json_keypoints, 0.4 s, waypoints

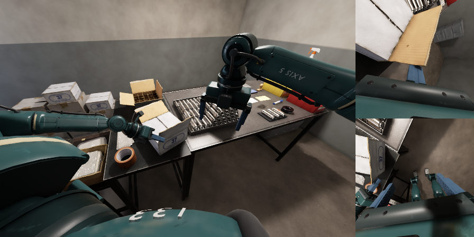R 439 50 346, 0 0 -100, 0 -100 0, 110. L 405 272 171, 49 -61 -62, -18 -77 61, 0. Camera 105 38 603, 69 35 -63, 45 -89 0
{"right": {"points": [439.5, 49.8, 465.9, 439.5, 114.8, 346.0, 439.4, -15.2, 345.9]}, "left": {"points": [346.1, 345.2, 245.6, 402.9, 264.1, 177.0, 406.6, 279.5, 164.8]}}

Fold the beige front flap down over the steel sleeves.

{"right": {"points": [439.8, 49.8, 465.6, 439.8, 114.8, 345.6, 439.8, -15.2, 345.6]}, "left": {"points": [381.0, 393.0, 258.2, 444.6, 328.4, 178.9, 446.5, 345.7, 168.9]}}
